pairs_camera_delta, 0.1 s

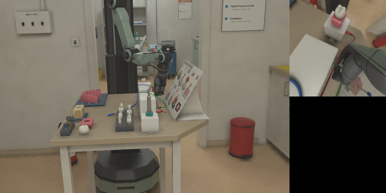R 73 -1 1952, -18 94 -29, 2 30 95, 5, tips 22 36 129, 25 67 131, 8 53 90, -13 48 80. Base. Camera 550, -3 -96 -26

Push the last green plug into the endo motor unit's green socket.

position x=+0 y=+0 z=+0 grip=-2 thumb thumb_x=+0 thumb_y=+0 thumb_z=+0 index index_x=+1 index_y=-5 index_z=+0 middle middle_x=+0 middle_y=+0 middle_z=+0 ring ring_x=+0 ring_y=+0 ring_z=+0 | base forward=+0 left=+0 turn_left=+0.0
